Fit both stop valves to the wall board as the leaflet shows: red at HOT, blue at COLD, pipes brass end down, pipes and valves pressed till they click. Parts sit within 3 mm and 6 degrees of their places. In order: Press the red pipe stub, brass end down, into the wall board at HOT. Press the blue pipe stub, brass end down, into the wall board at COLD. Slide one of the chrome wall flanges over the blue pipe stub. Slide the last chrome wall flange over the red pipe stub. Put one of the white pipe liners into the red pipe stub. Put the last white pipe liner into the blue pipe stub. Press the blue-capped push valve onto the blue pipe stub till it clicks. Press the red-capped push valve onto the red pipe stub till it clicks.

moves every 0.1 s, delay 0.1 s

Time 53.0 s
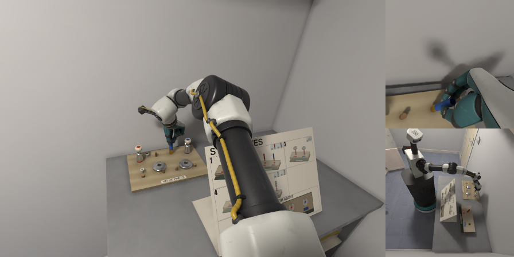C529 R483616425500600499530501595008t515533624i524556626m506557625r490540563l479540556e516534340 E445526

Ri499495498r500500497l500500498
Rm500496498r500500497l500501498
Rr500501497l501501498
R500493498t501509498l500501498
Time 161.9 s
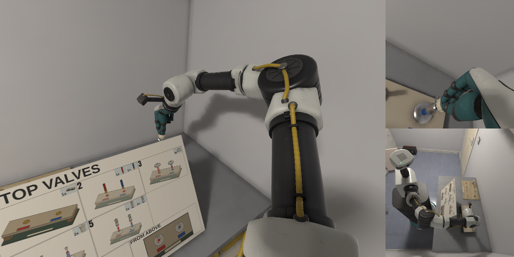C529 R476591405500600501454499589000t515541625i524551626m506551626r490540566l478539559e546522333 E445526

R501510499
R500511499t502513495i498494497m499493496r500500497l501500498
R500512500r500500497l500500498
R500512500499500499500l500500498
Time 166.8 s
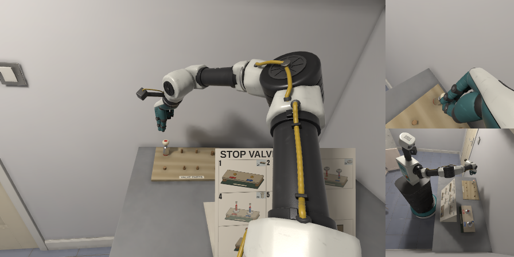C529 R476587404500600500455501589000t514540624i523548625m506549625r490541561l479540555e546521332 E445526

hold
hold
hold
R500503504500504500500
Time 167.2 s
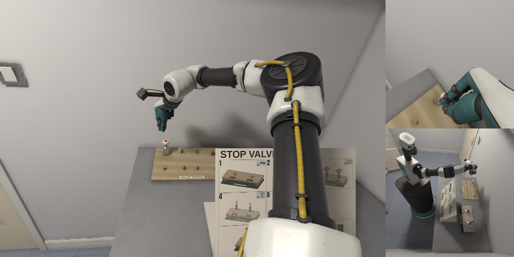C529 R476587404500600500455501589000t514540624i523548625m506549625r490541561l479540555e546521332 E445526

R500509510500508500500t500499500i502507501m501504500r500500501l500500501
R501514515500512500500t500487501i502518502m501515501r500500502l500500502
R501515516500514500500t500480500i503525501m501523501r499501503
R501516517501514500500t500482500i500520500m500519500r500500502l500500502
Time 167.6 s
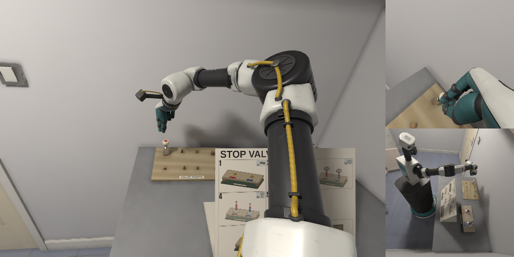C529 R476591408500600499463501593002t514537624i525554627m506555625r490541562l478540556e542521333 E445526

R501517516501514500500i499512499r500500502l500500502
R501517516501514500500
R501517516500514500500t501499500r500499501
R502516515500514500500r500499501l501499501
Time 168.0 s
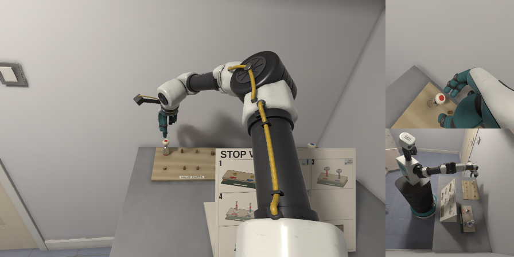C529 R477598415500600499481501598039t514519624i524574626m506573625r490541565l478540559e533523335 E445526

R502515514501514500500t501501501i499499500r500499501
R502514512501514500500
R501513510501512500500
R501512506501509500500
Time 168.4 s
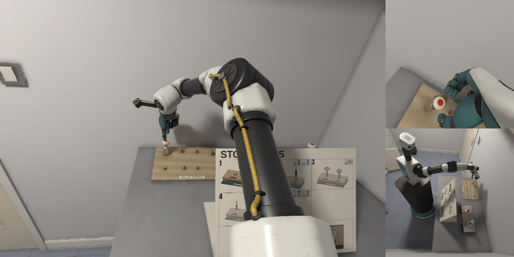C529 R478605421500600499499501600039t515520625i524574626m506574625r490540566l479539560e524526337 E445526

R501508502
R501504499
hold
hold
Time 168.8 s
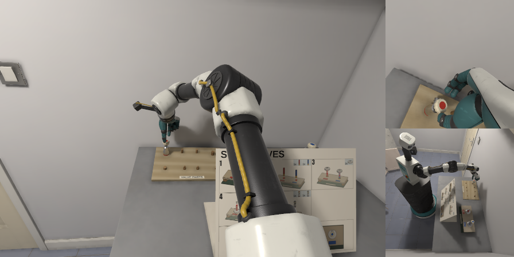C529 R478609423500600500507500600039t515520625i523574626m506574625r490540566l479539560e520529338 E445526

hold
R500506497
R500513497
R500515498
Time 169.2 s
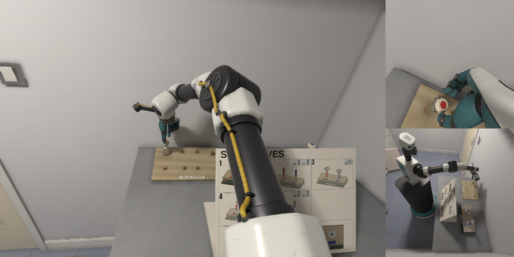C529 R478611423500600500507500600039t515520625i523574626m506574625r490540566l479539560e520529338 E445526

R501510499
R501504498
hold
hold
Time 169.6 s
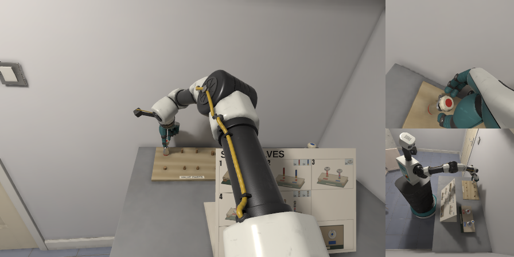C529 R478615423500600500507500600039t515520625i523574626m506574625r490540566l479539560e519532339 E445526

R500498498
hold
Rt500506500i500493500m500495500
hold
Rt500506500i500493500m500495500
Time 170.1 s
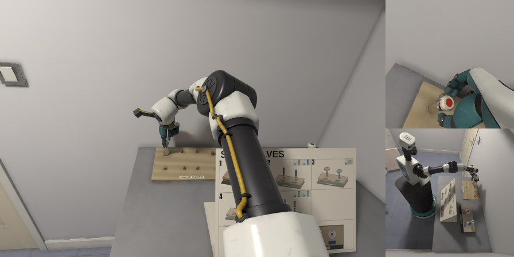C529 R478615423500600500507500600036t515521625i523572626m506572625r490540566l479539560e519532339 E445526

Rt500505500i500493500m500495500
Rt500505500i500493500m500495500
Rt500501499i500499499m500497499
Rt500507498i500496498
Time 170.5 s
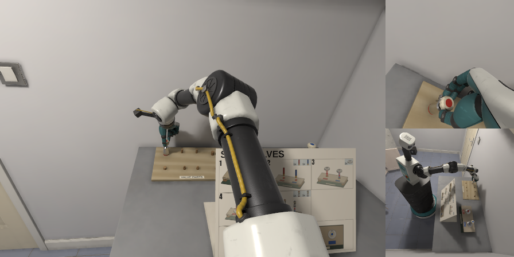C529 R478615423500600500507500600024t515526625i524564627m506566626r490540566l479539560e519532339 E445526

Rt501514496i499494498m500496498r500500497l500500498
Rt501517496i499491498m500494498
Rr500500497l501500497
Rr500500497
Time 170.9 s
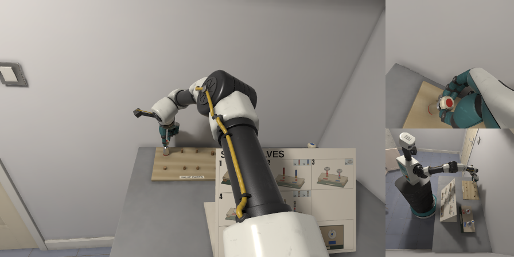C529 R478615423500600500507500600022t515528624i524564626m507566625r490540564l479539558e519532339 E445526

Rt502515496i498491497m499493497r500500497l501501497
Rr500500497
hold
Rt503515496m500494498r500501497l500500498
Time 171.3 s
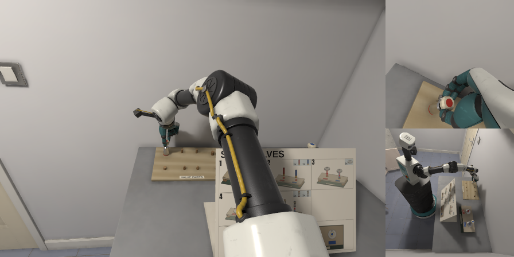C529 R478615423500600500507500600022t515528624i524564626m506566625r490540560l479540555e519532339 E445526

R501496498
R501490498
R501482498r499501499l500501499
R501471497500499500500
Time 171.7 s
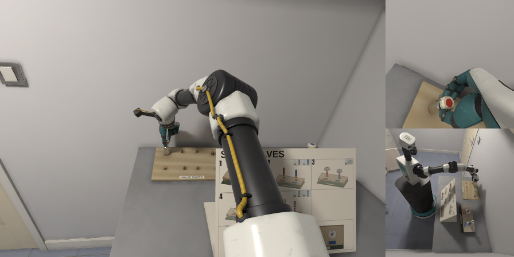C529 R478614423500600500507500600022t515528625i524564626m506566625r491541558l479540553e519531339 E445526

R503462496500496500500
R507453494500493500500r500501499l500501499
R510449493500491500500
R510451492500491500500
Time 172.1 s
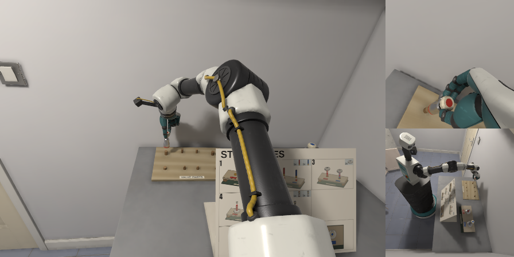C529 R479602422500600500503500600022t515528625i524564626m506566625r490542557l478541552e524526337 E445526

R509458492500492500500
R506470493499494499500
R504479495500496499500
R502488497500498500500
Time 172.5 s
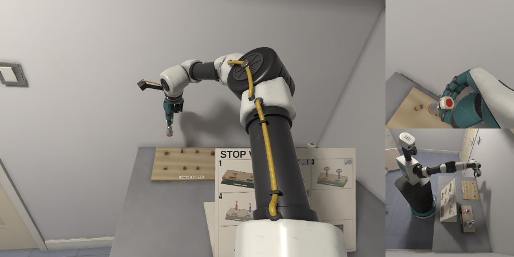C529 R482586420500600500492500600022t515528625i524564626m506566625r490542556l478542551e533520334 E445526

hold
hold
hold
B500500499
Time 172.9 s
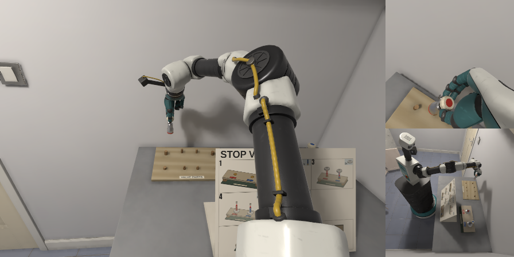C529 R482584420500600500490500600022t515528625i524564626m506566625r490542556l478542551e534520333 E445526

B496497491
B489492476
B481486459
B474482446
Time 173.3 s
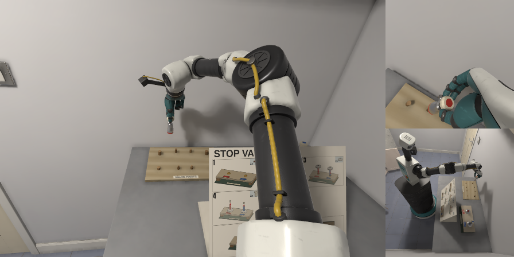C529 R484584420501600500490500600022t516528625i524564626m506566625r490542556l478542551e534520334 E445526

B469479435
B466478429
B467478429
B469479434
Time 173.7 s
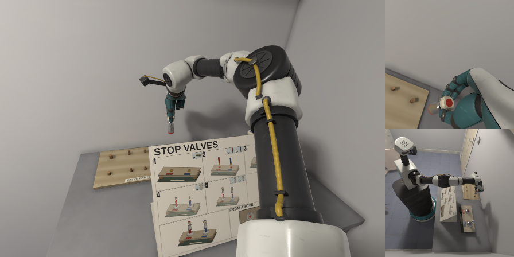C529 R483584420500600500490500600022t516528625i524564626m506566625r490542556l478542551e529520333 E445526

B474482443
B480486456
B487491472
hold
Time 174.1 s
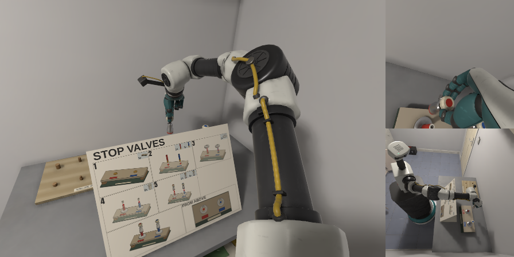C529 R482584420500600500490500600022t516528625i524564626m506566625r490542556l478542551e530519334 E445526

hold
hold
hold
R504499499500500500500
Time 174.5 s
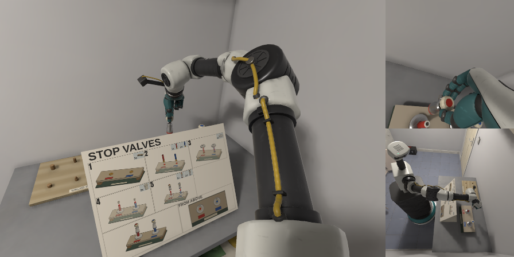C529 R482584420500600500490500600022t516528625i524564626m506566625r490542556l478542551e535519333 E445526

hold
hold
hold
hold
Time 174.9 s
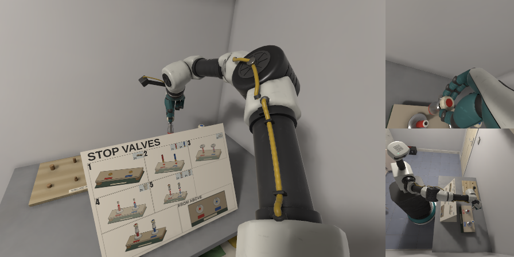C529 R483584420500600500490500600022t516528625i524564626m506566625r490542556l478542551e534520333 E445526

hold
hold
R505501492500494500500
R508504487500487500500
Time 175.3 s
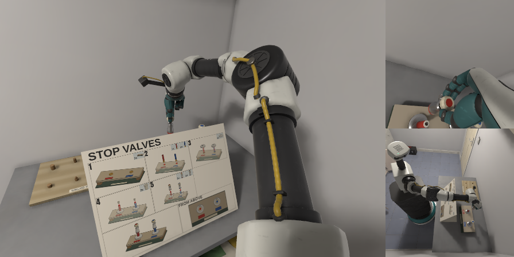C529 R483584420500600500490500599022t516528625i524564626m506566625r490542556l478542551e534520333 E445526

R509506483500483501500
R508505483500483501500
R505507486500487500500
R503507490500492500500
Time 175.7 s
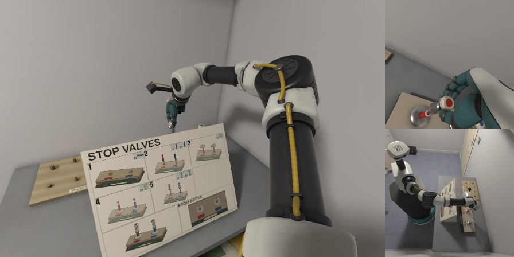C529 R485587414500600500469500595022t516528625i524564626m506566625r490542556l478542551e545523333 E445526

R501505495
R500500497500499500500
R500498498
hold
hold
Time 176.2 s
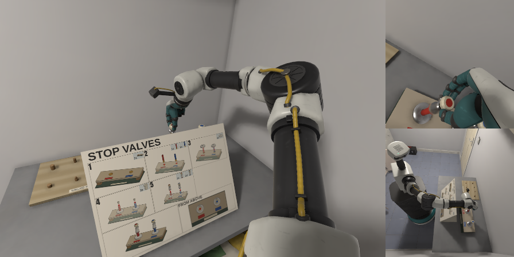C529 R486589413500600500465500593022t516528625i524564626m506566625r490542556l478542551e548525333 E445526

hold
R501500498
R501502498500501500500
R501503498
R500503498
R500503498
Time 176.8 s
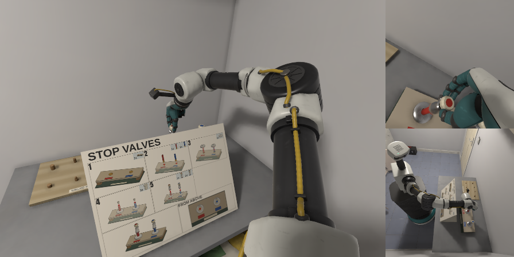C529 R486590413500600500465500594022t516528625i524564626m506566625r490542556l478542551e548525333 E445526

R500504498
R501505498
R501507498
R500507498
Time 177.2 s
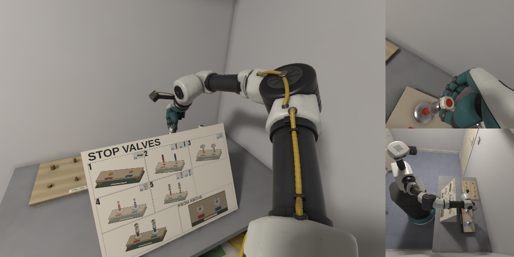C529 R486593413500600500465500594022t516528625i524564626m506566625r490542556l478542551e548526334 E445526

R500506497
hold
hold
hold
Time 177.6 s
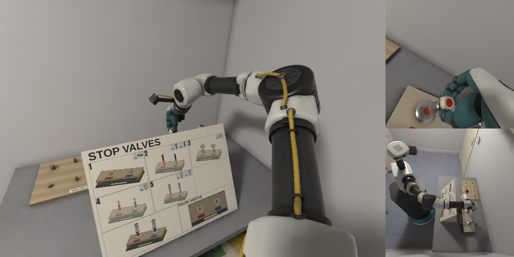C529 R486595413500600500465500594022t516528625i524564626m506566625r490542556l478542551e548527334 E445526

hold
hold
R501499498t501508498i499495499m500497499
R501498498t500500499i500499500m500499500
R501496498t500498500i500502500m500502500
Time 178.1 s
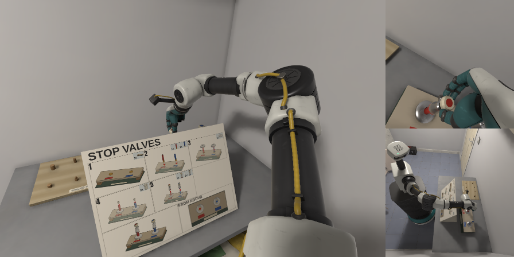C529 R486595413500600500465500594022t515527625i524564626m506566625r490542556l478542551e548527334 E445526

R500493498t500498500i500503500m500503500
R500487498
R501483498m500501500
R501487498i500502500m500499500r500500501l500500501
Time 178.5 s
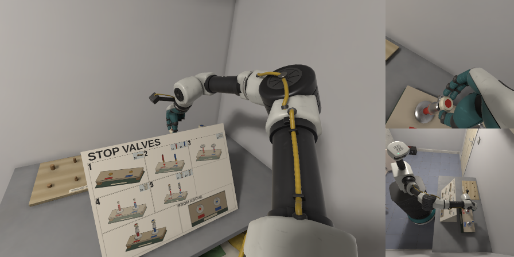C529 R486593413500600500465500594028t515525624i524567626m506569625r490542556l478542551e548526334 E445526

Rm500499500r500500503l500499501
Rr500499503l501498505
Rt500501500r500498507l500499503
Rr500499505l501498504
